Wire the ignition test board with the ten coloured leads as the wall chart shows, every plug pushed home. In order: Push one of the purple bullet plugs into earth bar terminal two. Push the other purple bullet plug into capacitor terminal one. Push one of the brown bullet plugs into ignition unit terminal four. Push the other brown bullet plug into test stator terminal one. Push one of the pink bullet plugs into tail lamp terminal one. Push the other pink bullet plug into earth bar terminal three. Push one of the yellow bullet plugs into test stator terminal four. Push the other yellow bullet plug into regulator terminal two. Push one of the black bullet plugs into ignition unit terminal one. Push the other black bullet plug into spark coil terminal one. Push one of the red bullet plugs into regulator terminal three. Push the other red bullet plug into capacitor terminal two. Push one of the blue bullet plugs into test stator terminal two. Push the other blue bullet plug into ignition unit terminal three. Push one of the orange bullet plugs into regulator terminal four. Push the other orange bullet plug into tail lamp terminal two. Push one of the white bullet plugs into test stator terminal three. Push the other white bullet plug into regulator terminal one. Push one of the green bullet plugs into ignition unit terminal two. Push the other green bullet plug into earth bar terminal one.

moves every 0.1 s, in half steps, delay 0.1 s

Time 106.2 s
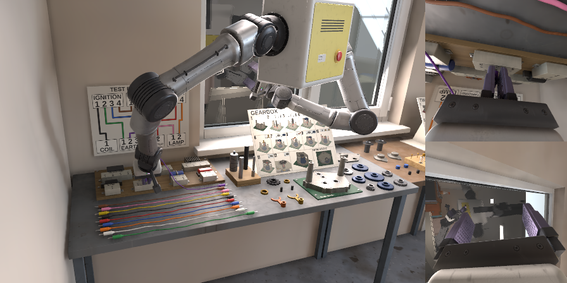C520 R540554613425452546510424436094e652594572 L441650541481583553406500466009e465550465

hold
hold
hold
hold
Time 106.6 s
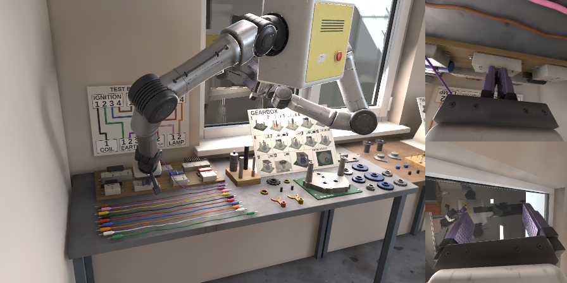C520 R540554613425452546510424436094e652594572 L441651541481582553406500466009e465551465

hold
hold
L504506498
L500502500497498499510
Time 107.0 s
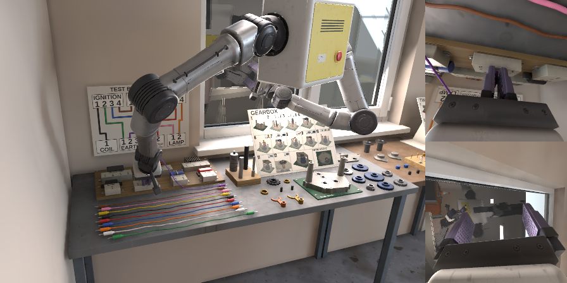C520 R540554613425452546510424436094e652594572 L441651541481582553406500466009e465551465

L500500500497498499508
hold
hold
hold
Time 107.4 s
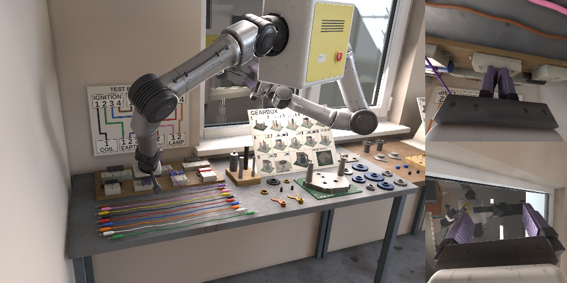C520 R540554613425452546510424436094e652594572 L441651541481583552406500465017e465551466

hold
hold
hold
hold
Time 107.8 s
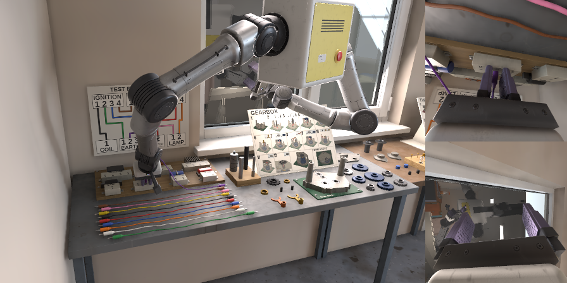C520 R540554613425452546510424436094e652594572 L441651541481583552406500465017e465550466

hold
L503482496
L505460493497496499500
L513434489489488496497
L522420494483480493500
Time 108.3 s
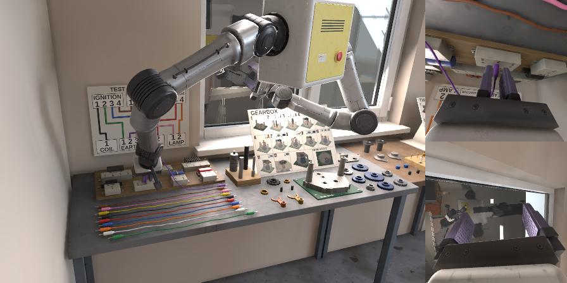C520 R540554613425452546510424436094e652594572 L442645540480584550407500463017e464547464

L533418500477470489500
L544430503473464484500
L554450507473460480500
L562470508471458476500
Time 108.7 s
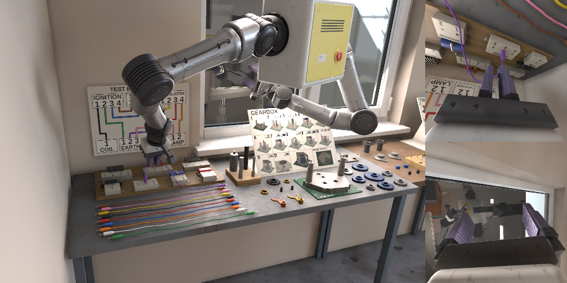C520 R540554613425452546510424436094e652594572 L450629540479593530417500444014e463538460

L567488510472458474500
L570498511474458473500
L572502512477456471500
L570500513479456470500
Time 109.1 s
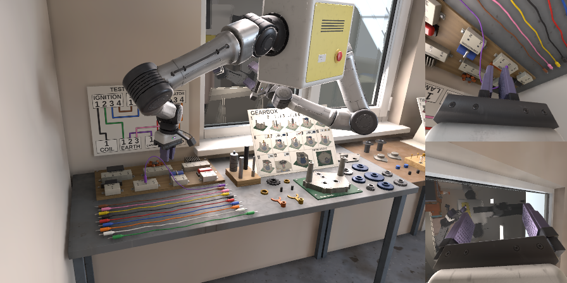C520 R540554613425452546510424436094e652594572 L464626542492599506439500421014e462544465

L570502513481458469500
L569506514484458466500
L566514513487458464500
L562522515490458465500
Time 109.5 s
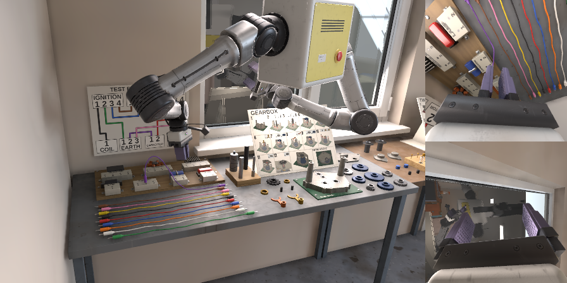C520 R540554613425452546510424436094e652594572 L479627545516599495467500406014e462552471

L560530514492458464500
L557536513495458462500
L553542514498458463500
L552544515501458464500
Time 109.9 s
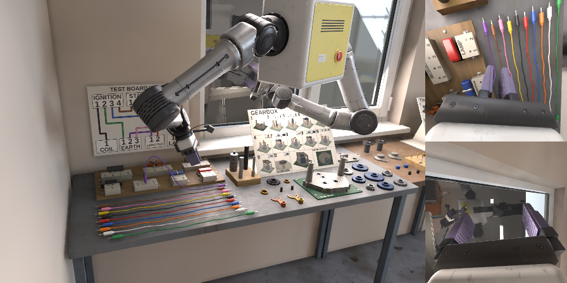C520 R540554613425452546510424436094e652594572 L491634548543590499497500400014e465560473

L547550515504460467500
L542556513507462468500
L532558511507466472500
L522552509508474479500
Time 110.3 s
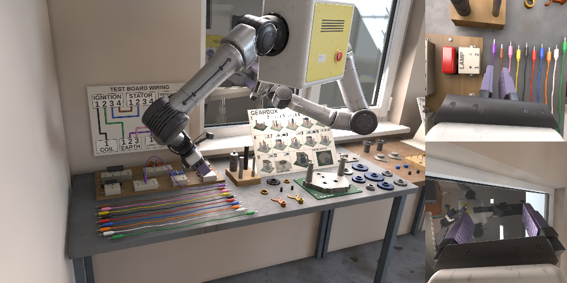C520 R540554613425452546510424436094e652594572 L501645551561577516526500403014e472567473

L512532506506486488500
hold
hold
hold
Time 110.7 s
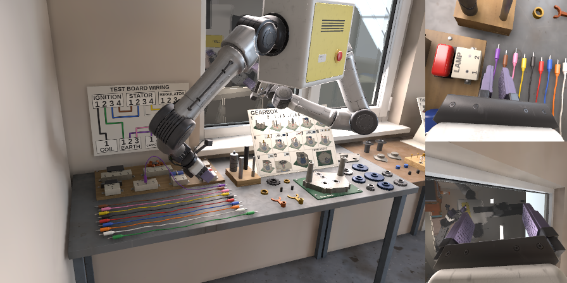C520 R540554613425452546510424436094e652594572 L503650552565572524535500406014e476572473

L519506507500500500503
L541512516
L557516522500502500500
L559518521
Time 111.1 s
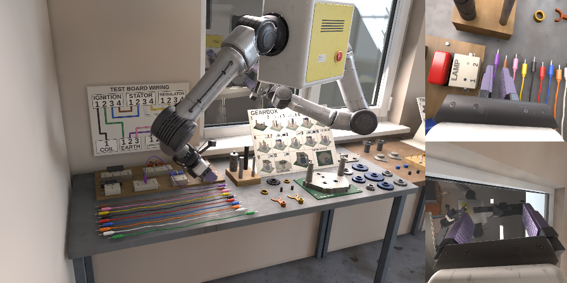C520 R540554613425452546510424436094e652594572 L508652554565572524535500406017e477574474

L543520515500502500500
L527522509
L511520504
L503518501
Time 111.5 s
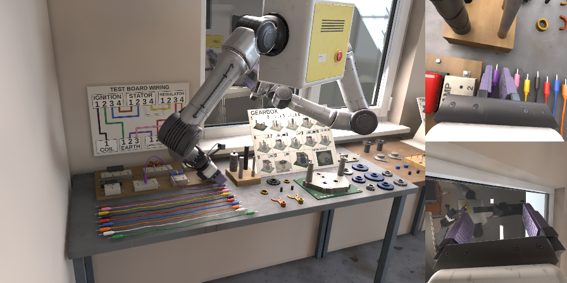C520 R540554613425452546510424436094e652594572 L516656557566572523533500406017e481579477

L500514500
L500510500
hold
hold
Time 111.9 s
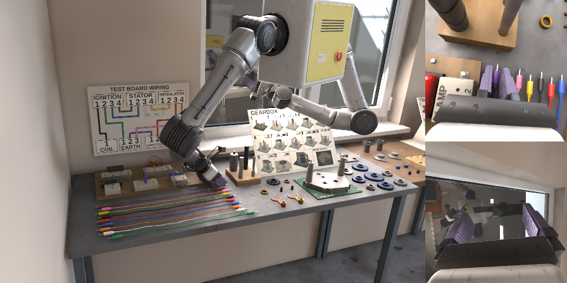C520 R540554613425452546510424436094e652594572 L516659557566572523533500406017e482581478

L500504500498500501483
hold
hold
hold
hold
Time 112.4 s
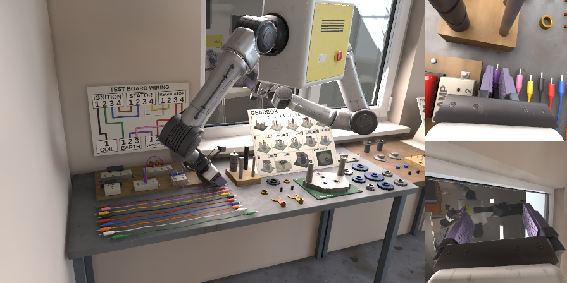C520 R540554613425452546510424436094e652594572 L516659557565572523533500406011e482581478

hold
hold
hold
L496482497499506503500
L491456500497512508500
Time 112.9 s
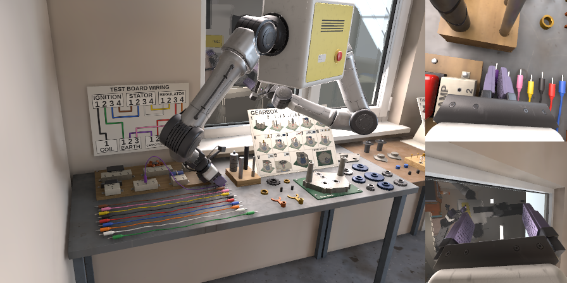C520 R540554613425452546510424436094e652594572 L516659557565572523533500406009e482581478

L478428506497520512500
L469412510497526517500
L460402513495534522500
L452400512495542527500
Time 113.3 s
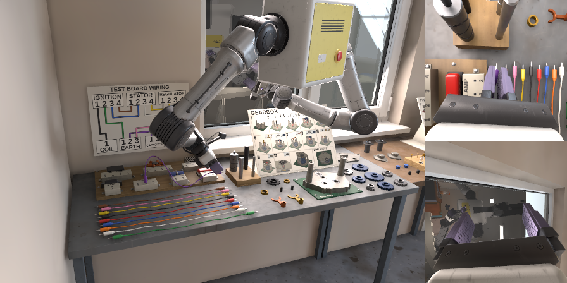C520 R540554613425452546510424436094e652594572 L511643558560579511518501402009e475575478

L446406512499546529500
L442416514501546530500
L436426515504546531500
L434436514506546531500
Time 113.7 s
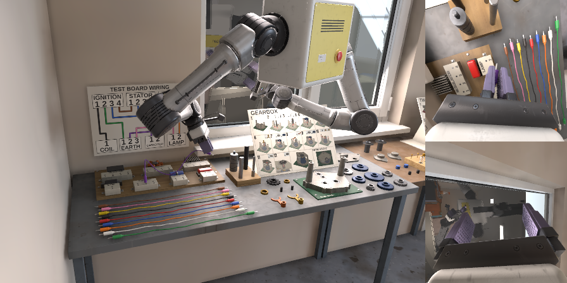C520 R540554613425452546510424436094e652594572 L500624561542591494485501401009e465568484

L428444512508548530500e463460524
L426452511509546529500
L421458511514546529500
L418462510517546527500
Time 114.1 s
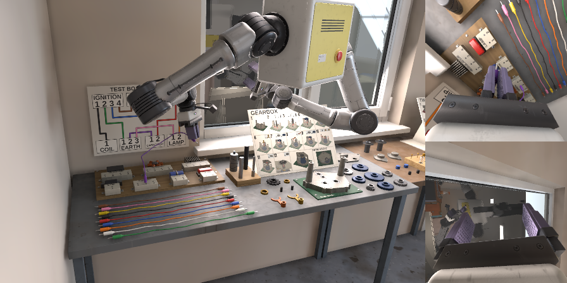C520 R540554613425452546510424436094e652594572 L484612564518598490452500412009e458560489

L417464511518546524500
L416466509520546524500
L418468508522546523500
L420472505526546521500
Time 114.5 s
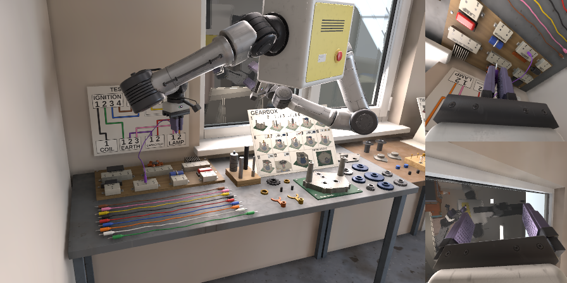C520 R540554613425452546510424436094e652594572 L467605566498600502425500433009e454551486

L430484502527542518500
L445500495530538517500
L475528485532530516500
L503552474534520515500
